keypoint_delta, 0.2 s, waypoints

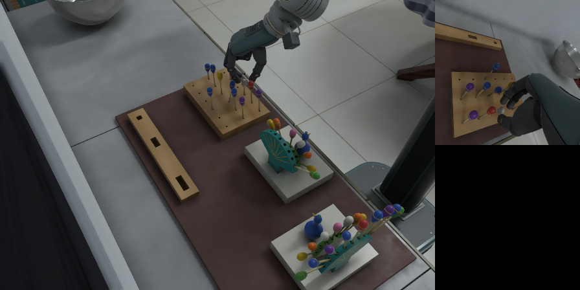R 62 619 684, 2 100 -1, -99 2 14, 16, tips 15 31 125, 24 62 125, 6 62 125, -10 40 66, -21 39 60. Base. Camera 1585, 0 79 62, 100 0 0

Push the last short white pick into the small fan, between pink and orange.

R500509499492499502509499500t500506500i500496500m500495500r500500500l501500500 B500500500
